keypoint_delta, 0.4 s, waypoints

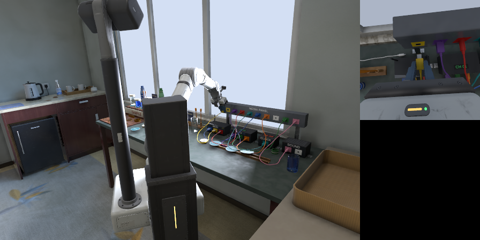R 291 433 1555, 38 85 37, 69 0 -72, 19. Base. Camera 615, -2 30 95, 100 6 0

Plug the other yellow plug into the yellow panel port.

R517500518507501494494501507 B500500500
